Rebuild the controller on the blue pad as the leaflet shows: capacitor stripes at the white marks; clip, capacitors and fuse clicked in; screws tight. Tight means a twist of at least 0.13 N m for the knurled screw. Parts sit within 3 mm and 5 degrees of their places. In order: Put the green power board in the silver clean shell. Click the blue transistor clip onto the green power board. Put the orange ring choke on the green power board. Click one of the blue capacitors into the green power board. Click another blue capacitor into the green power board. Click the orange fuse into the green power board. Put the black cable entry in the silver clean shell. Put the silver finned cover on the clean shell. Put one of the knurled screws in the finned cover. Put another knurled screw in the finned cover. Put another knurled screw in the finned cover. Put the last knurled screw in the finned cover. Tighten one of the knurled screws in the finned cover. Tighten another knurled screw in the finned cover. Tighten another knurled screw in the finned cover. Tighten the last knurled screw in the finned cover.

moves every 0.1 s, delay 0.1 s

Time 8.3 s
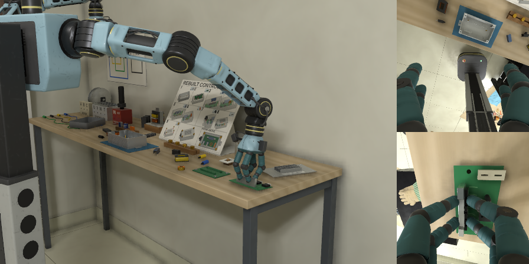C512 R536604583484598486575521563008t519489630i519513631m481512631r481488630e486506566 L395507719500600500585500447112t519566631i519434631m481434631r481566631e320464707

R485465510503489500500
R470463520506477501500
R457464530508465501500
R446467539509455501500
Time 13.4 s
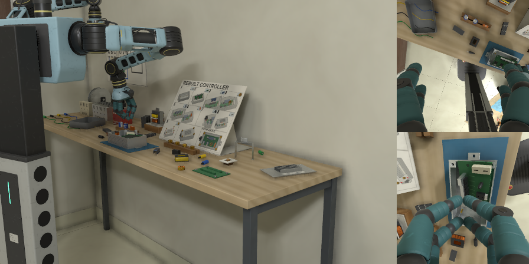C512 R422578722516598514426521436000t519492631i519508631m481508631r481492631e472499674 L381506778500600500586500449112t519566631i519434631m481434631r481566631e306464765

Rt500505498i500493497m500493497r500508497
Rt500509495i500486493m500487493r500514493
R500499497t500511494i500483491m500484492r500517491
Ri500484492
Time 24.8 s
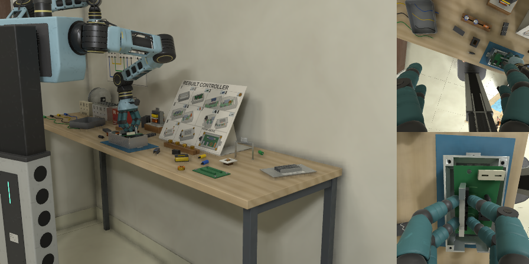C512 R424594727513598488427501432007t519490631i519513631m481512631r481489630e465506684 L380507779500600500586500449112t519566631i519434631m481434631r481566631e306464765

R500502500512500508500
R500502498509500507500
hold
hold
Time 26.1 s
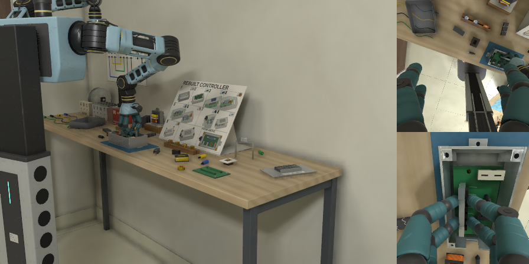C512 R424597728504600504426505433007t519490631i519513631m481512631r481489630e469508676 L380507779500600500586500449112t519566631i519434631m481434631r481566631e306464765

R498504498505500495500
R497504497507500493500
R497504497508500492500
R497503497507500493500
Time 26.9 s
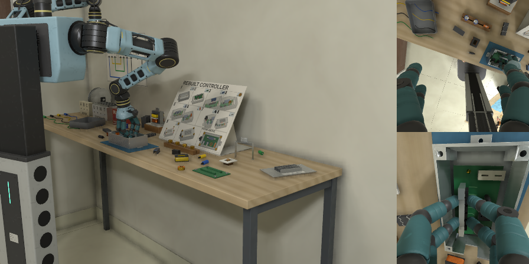C512 R423600728515598515428521434007t519490631i519513631m481512630r481489631e468510678 L380507779500600500586500449112t519566631i519434631m481434631r481566631e306464765

hold
Rt500507498i500486494m500488495r500511495
Rt500502499i500495498m500496498r500504498
Rt500499500i500501500m500501500r500499500
Rt500497500i500503500m500503500r500497500
hold
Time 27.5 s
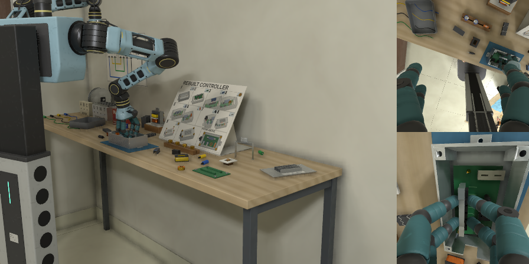C512 R423600728516598515428522434009t519488631i519514631m481513631r481488631e468510678 L380507779500600500586500449112t519566631i519434631m481434631r481566631e306464765

hold
Ri500499500m500499500
R500498499i500499500m500499500
R500496499
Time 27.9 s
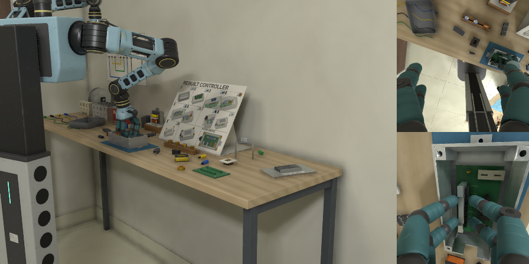C512 R423600728516598515428522434014t519486631i519516631m481515631r481485631e468510678 L380507779500600500586500449112t519566631i519434631m481434631r481566631e306464765

R500491499t500499500
R500485499i500501500m500501500r500499500e502489501
R499478499t500498500
R499475499
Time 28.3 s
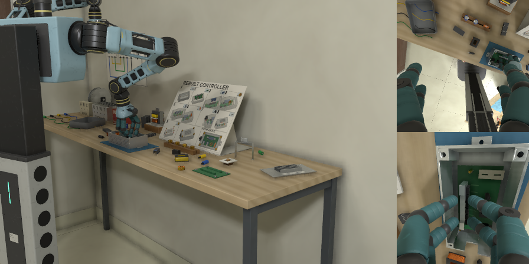C512 R423598728516598515428522434014t519485631i519515631m481514631r481485631e469509678 L380507779500600500586500449112t519566631i519434631m481434631r481566631e306464765

R499477499m500501500
R500483499
R500489499
hold
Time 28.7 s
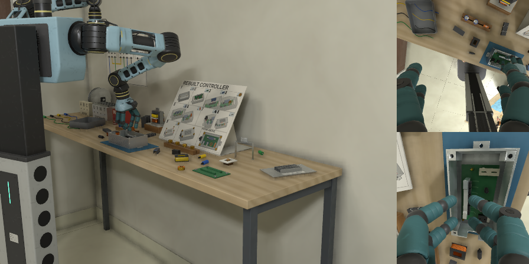C512 R423590727516598516428522434016t519484631i519516631m481515631r481484631e470505677 L380507779500600500586500449112t519566631i519434631m481434631r481566631e306464765

hold
hold
hold
R503496493498503501500t500488500i500512500m500513500r500487500
R509491486496508502500t500487500i500513500
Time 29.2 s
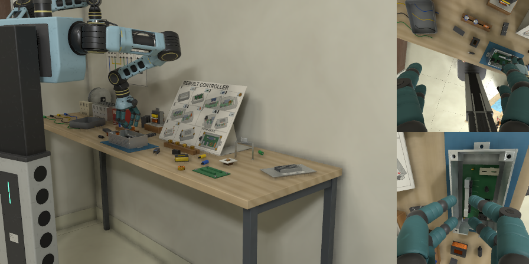C512 R423589728516598515428522434016t519484631i519516631m481516631r481484631e470504677 L380507779500600500586500449112t519566631i519434631m481434631r481566631e306464765

R519485474492516505500
R528481463489523507500r500494500
R536483452485530508500
R541487445482534507500
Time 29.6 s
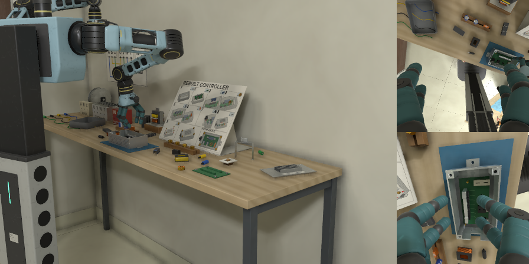C512 R428585721513599506418514445041t519471631i519528631m481528631r481472631e474502669 L380507779500600500586500449112t519566631i519434631m481434631r481566631e306464765

R543495441479537505500
R543502440478537503500
R541511442478536501500e504500461
R538518447479532500500e501503473
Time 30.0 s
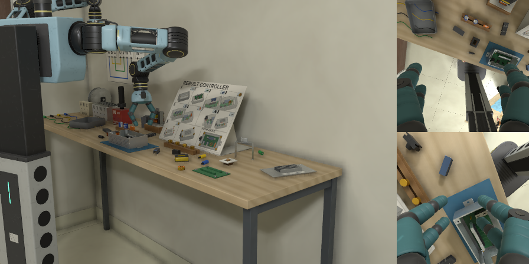C512 R442583701503598482402499480042t519471631i519529631m481529631r481471631e478500651 L380507779500600500586500449112t519566631i519434631m481434631r481566631e306464765

R530523458482526499500
R522524469487518498500
R512520482492510498500
R505514491
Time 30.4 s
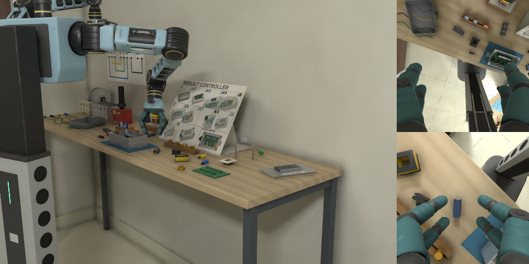C512 R453589686494593463401498512042t519471631i519529631m481529631r481471631e479502643 L381507779500600500586500449112t519566631i519434631m481434631r481566631e306464765

R501508497
hold
hold
hold
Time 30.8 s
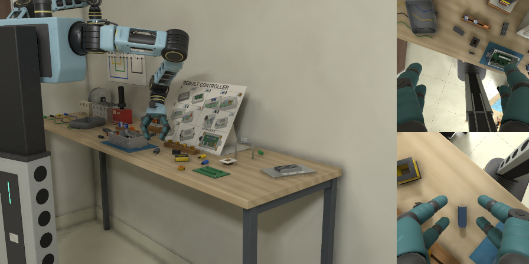C512 R454593684493591460401500516042t519471631i519529631m481529631r481471631e478503644 L380507779500600500586500449112t519566631i519434631m481434631r481566631e306464765

hold
R499502499500501500500t500505500i500495500m500496500r500505500
R500506500
R500511500t500505500m500496500
R500515500t500505500i500495500m500496500r500505500
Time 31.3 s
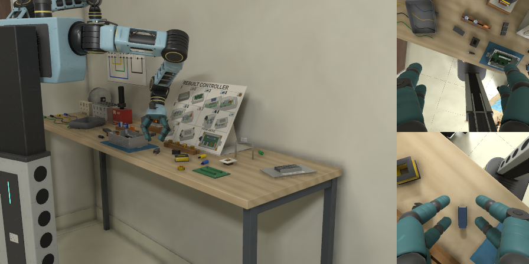C512 R455594684493591460401500517034t519475631i519525631m481526631r481475631e478503644 L380507779500600500586500449112t519566631i519434631m481434631r481566631e306464765

R500518500t500501500i500499500m500499500r500501500
R500519500t500508498i500488497m500488497r500512497
R499517500t500501500i500498500m500497500r500502500
R499514500t500507498i500489497m500490497r500511497
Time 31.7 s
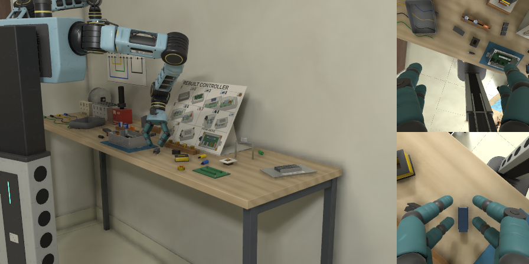C512 R455600684493591460401500517022t519481630i519519630m481520630r481481630e478505647 L381507779500600500586500449112t519566631i519434631m481434631r481566631e306464765

R499510499t500498501i500503501m500503501r500497501
R499507499
Rt500496501i500506502m500505502
Rr500497501
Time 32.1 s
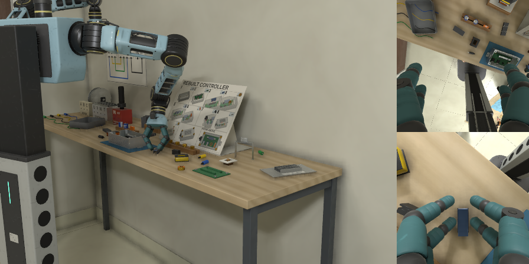C512 R455604684493591460401500517022t519480631i519519630m481519630r481481630e478507648 L380507779500600500586500449112t519566631i519434631m481434631r481566631e306464765

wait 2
Rm500488498r500512498
Rm500483494r500517494
Rm500483494r500517494
Rm500483493r500517493
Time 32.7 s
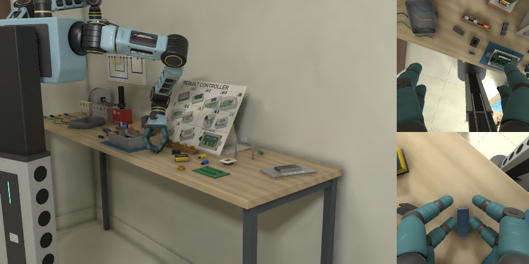C512 R455604684493591460401500517026t519479631i519521631m481515630r481486630e478507648 L380507779500600500586500449112t519566631i519434631m481434631r481566631e306464765

Rm500483492r500517492
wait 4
R499498500
R499496500
R499491500
R499485500
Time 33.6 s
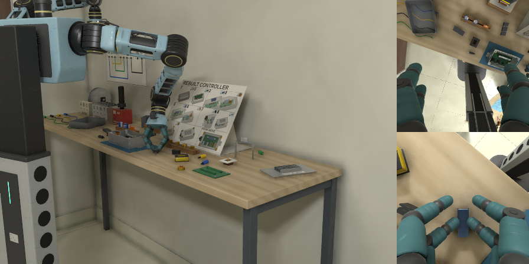C512 R455604684493591460401500517026t519479631i519521631m481514629r481487629e478507648 L380507779500600500586500449112t519566631i519434631m481434631r481566631e306464765

R497476502500498500500
R494468505500496500500e502486498
R488460514501490500500
R481457525502483500500
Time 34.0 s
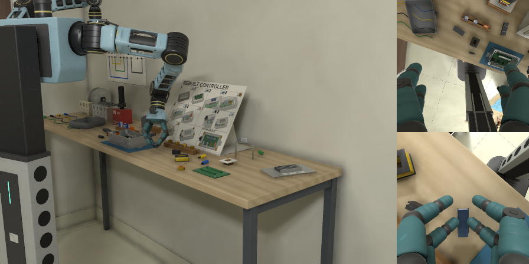C512 R454599685493591460401500516026t519479631i519521631m481514629r481487629e478505646 L381507779500600500586500449112t519566631i519434631m481434631r481566631e306464765

R471461537502476500500
R464469547502470500500
R459481554501465500500
R456492558500463500500e474500577
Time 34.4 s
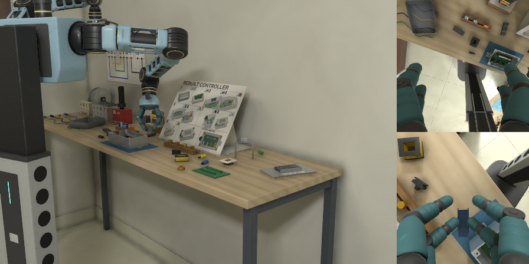C512 R448585694501592462400500496026t519479631i519521631m481514629r481487629e478501656 L381507779500600500586500449112t519566631i519434631m481434631r481566631e306464765

R455503558500463500500
R457511554499464499500
R464518544499470499500
R472521533499477499500
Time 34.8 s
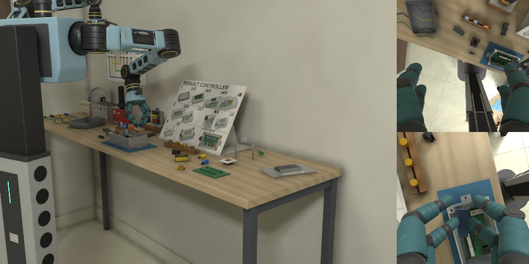C512 R434584716519592466413500451026t519479631i519521631m481514629r481487629e468502681 L380507779500600500586500449112t519566631i519434631m481434631r481566631e306464765

R483519520500486500500
R492514510500493500500
R498508503501497500500
hold
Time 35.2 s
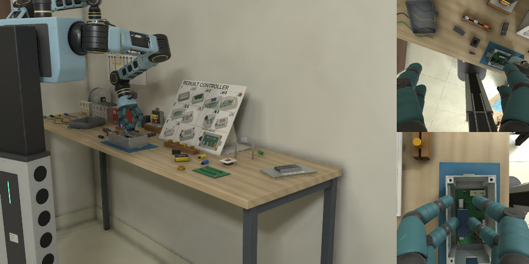C512 R427590725526591469425499434026t519479631i519521631m481514629r481487629e459506691 L380507779500600500586500449112t519566631i519434631m481434631r481566631e306464765

hold
hold
hold
R500502499
R500504499500501500500
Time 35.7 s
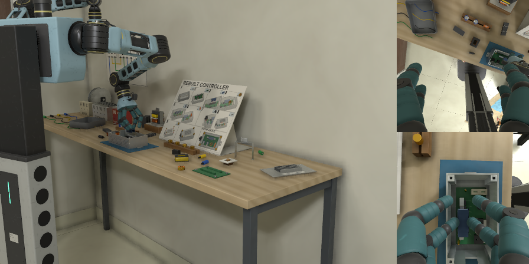C512 R426591725527591470425500433026t519479631i519521631m481514629r481487629e459507691 L380507779500600500586500449112t519566631i519434631m481434631r481566631e306464765

R500506499
R500507500
R500508500
R499508499501500500500
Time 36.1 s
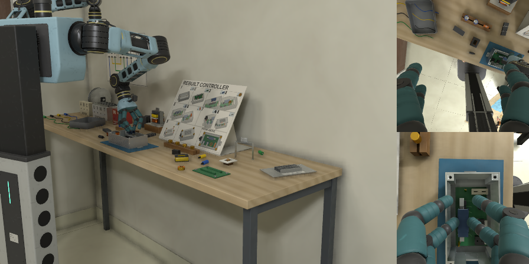C512 R427593725526591469425500434026t519479631i519521631m481514629r481487629e458508692 L380507779500600500586500449112t519566631i519434631m481434631r481566631e306464765

R499507498502500499500
R499507498503500498500
R498506498506500495500
R498506498508500492500
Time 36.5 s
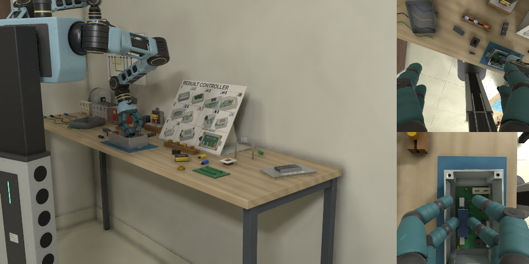C512 R426596725527592471425501434026t519479631i519521631m481514629r481487629e458509692 L380507779500600500586500449112t519566631i519434631m481434631r481566631e306464765

R497504497508500492500
R498503497506500493500
Re496498504
hold
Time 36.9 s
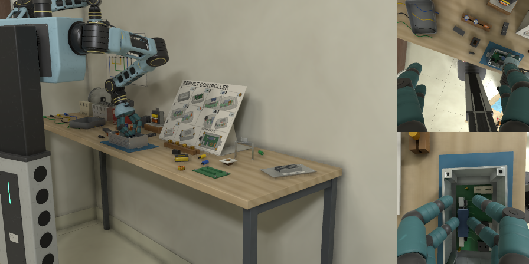C512 R426597725535591478425513435026t519479631i519521631m481514629r481487629e457510693 L380507779500600500586500449112t519566631i519434631m481434631r481566631e306464765

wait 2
R500500499
hold
Rm500507500r500490500
Rm500509499r500492498
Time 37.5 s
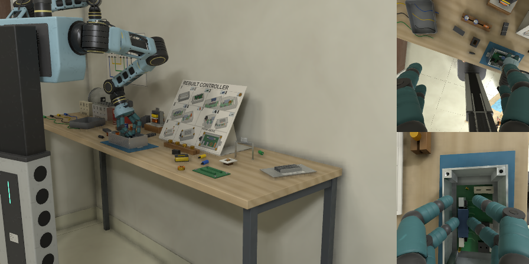C512 R426597725537591479426515435026t519479631i519521631m481514629r481487629e456509693 L380507779500600500586500449112t519566631i519434631m481434631r481566631e306464765

hold
Rm500506500r500495500
Rm500499501r500497502
Rm500497501r500502503
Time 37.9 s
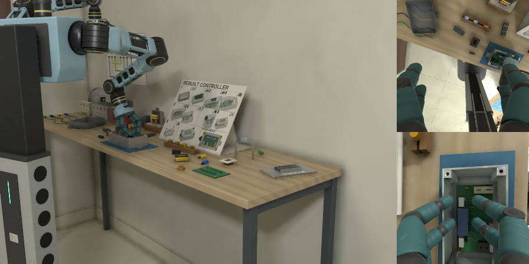C512 R426598725537591479426515435026t519479631i519521631m481522629r481480628e456509693 L380507779500600500586500449112t519566631i519434631m481434631r481566631e306464765

Rm500496501r500506502
Rr500507502
Rr500503501
Rm500500501r500499501
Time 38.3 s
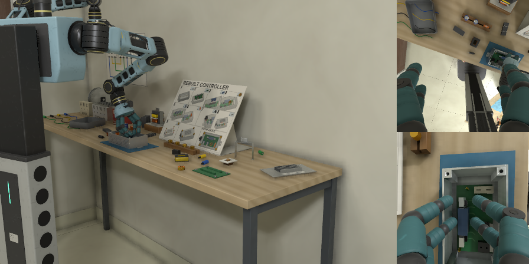C512 R426598725537591479426515435026t519479631i519521631m481519630r481483630e456509693 L380507779500600500586500449112t519566631i519434631m481434631r481566631e306464765

Rm500500501r500496500
hold
hold
R500498499
R500496499
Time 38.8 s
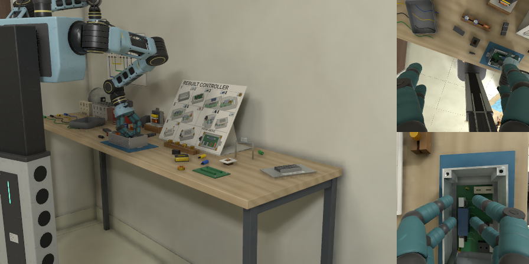C512 R426598725537591479426515435026t519479631i519521631m481518631r481482631e456509693 L380507779500600500586500449112t519566631i519434631m481434631r481566631e306464765

R500491499
R500486499
R500485499
R500486499
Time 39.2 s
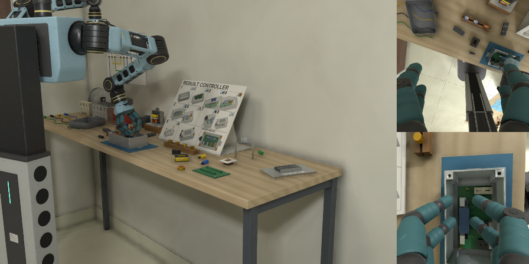C512 R426594725536591479426515435026t519479631i519521631m481518631r481482631e457508693 L380507779500600500586500449112t519566631i519434631m481434631r481566631e306464765

R500491499
hold
hold
hold
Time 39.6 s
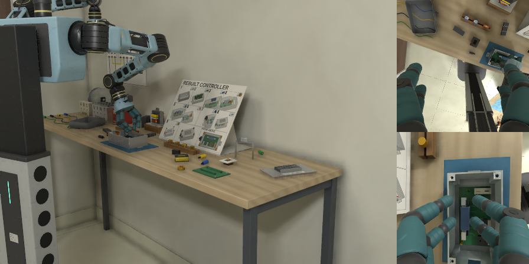C512 R426592725537591479426515435026t519479631i519521631m481518631r481482631e458506693 L380507779500600500586500449112t519566631i519434631m481434631r481566631e306464765

Rt500508500i500492500m500492500r500507500
Rt500512500i500490500m500490500r500510500
Ri500490500m500490500r500510500
Rm500493499r500508499
hold
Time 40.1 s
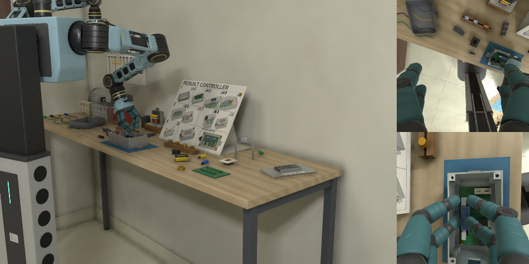C512 R426592725537591479426515435006t519490631i519512631m481509631r481490631e458506693 L380507779500600500586500449112t519566631i519434631m481434631r481566631e306464765

Ri500498500
hold
Rr500501500
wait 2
R500502499498500502500
R500505500495500505500
R501508501493500508500
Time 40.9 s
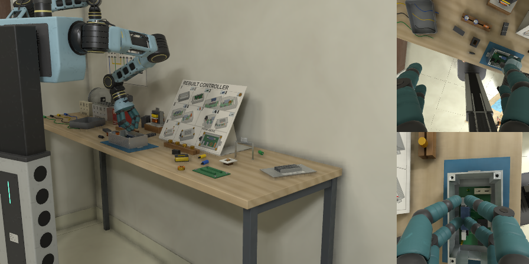C512 R426592725536591479426515435003t519491631i519509631m481507630r481493631e458506693 L380507779500600500586500449112t519566631i519434631m481434631r481566631e306464765

R501510502492500509500
R501509501494500507500
R501507499496500504500
R500505498
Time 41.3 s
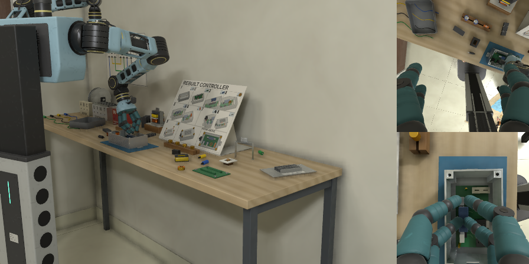C512 R426595725528591471425502434003t519491631i519509631m481507630r481493631e457509692 L380507779500600500586500449112t519566631i519434631m481434631r481566631e306464765

R500504498
R500505498m500498500r500502499
R501506499r500504498
R501507499r500506497
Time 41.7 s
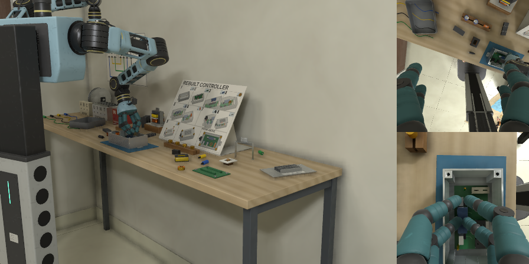C512 R426596725527591469425500434003t519491631i519509631m481506629r481492631e457509692 L380507779500600500586500449112t519566631i519434631m481434631r481566631e306464765

R501508499m500499502r500509496
R501508499r500510495
R501509499r500513494
hold
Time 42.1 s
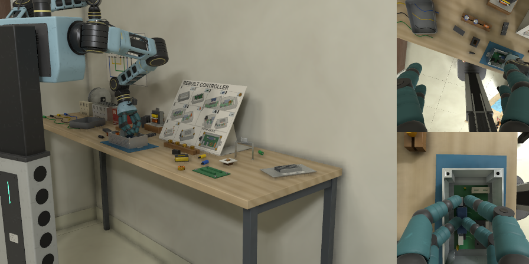C512 R426596725526592470425500434003t519491631i519509631m481505629r481491631e457510692 L380507779500600500586500449112t519566631i519434631m481434631r481566631e306464766

hold
R501506499m500501501r500502499
R501503499m500501500r500501500
R501497500t500499500i500501500r500499500
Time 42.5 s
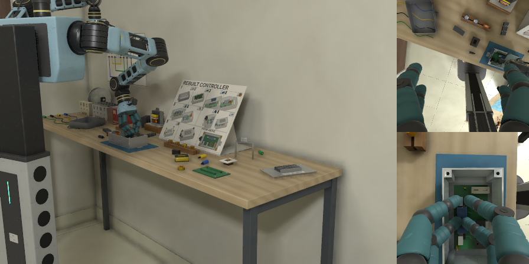C512 R426596725526592470425500434003t519491631i519509631m481505629r481491631e457510692 L380507779500600500586500449112t519566631i519434631m481434631r481566631e306464766

R501490500t500496500i500504500m500503501r500497500
R500483500t500494500i500506500m500505501r500494500
R499479498t500492500i500509500m500511501r500491500
R499482498m500510501
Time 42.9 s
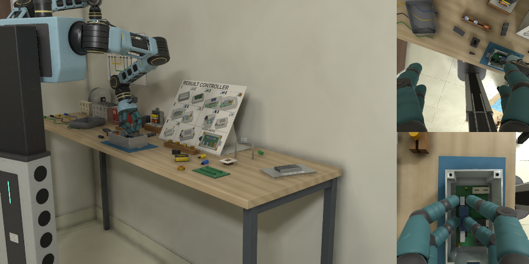C512 R426593726526592470425500434011t519486631i519513631m481509630r481487631e458509692 L380507780500600500586500449112t519566631i519434631m481434631r481566631e306464765

R499487498500500500500t500496500m500508501e502492500
R500492499e500492502
Rm500503501e500496501
hold
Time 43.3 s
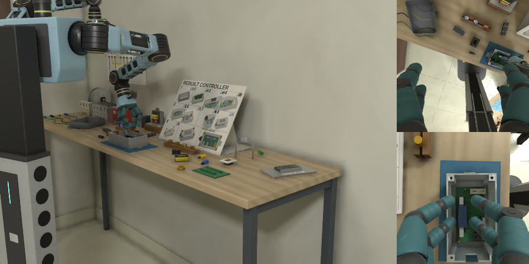C512 R426589725526592470425500434022t519481631i519519631m481518631r481481631e459506692 L380507779500600500586500449112t519566631i519434631m481434631r481566631e306464765

hold
hold
R504498492502505500500t500488500i500512500m500512500r500488500
R509495483505511500500t500485500i500515500m500515500r500485500
R519491467508522500500
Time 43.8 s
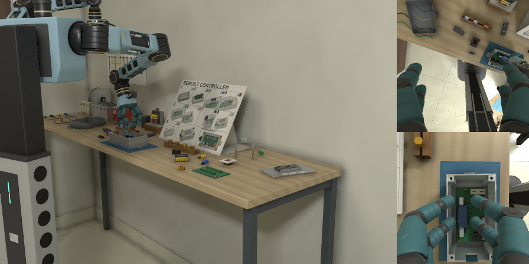C512 R426589725526592470424500435026t519479631i519521631m481521631r481479631e460505691 L380507779500600500586500449112t519566631i519434631m481434631r481566631e306464765

R527487452511531501500
R533485440512540501500
R536484434513545502500
R537488430511548503500
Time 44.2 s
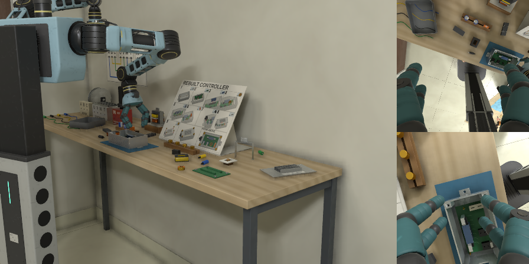C512 R434585712517595474408506461051t519466631i519534631m481533631r481467631e472502674 L380507779500600500586500449112t519566631i519434631m481434631r481566631e306464765

R537492429510549504500
R537496429507550505500
R537498429505550506500
R537499428503550507500
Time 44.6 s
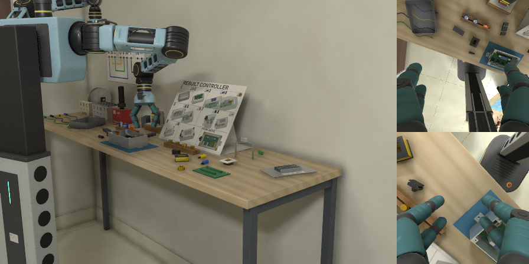C512 R445582692502598481401504509052t519466631i519534631m481534631r481466631e478500635 L381507779500600500586500449112t519566631i519434631m481434631r481566631e306464765

R537500428501550507500e449496402
R538501428499550508500e443499418
R538503429497550509500e445500437
R537507430495549510500e453501455
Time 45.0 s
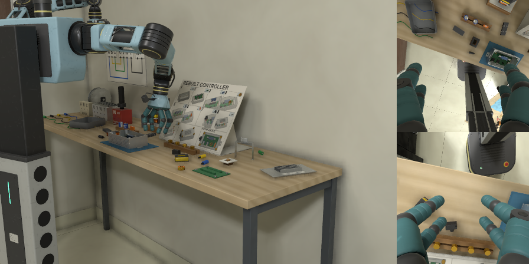C512 R459582665483598490427494568052t519466631i519534631m481534631r481466631e463499600 L381507779500600500586500449112t519566631i519434631m481434631r481566631e306464765

R537511430493548511500e465500471
R536515432492545512500e478500483
R534517436491542512500e490501493
R528519448492534510500e498504499
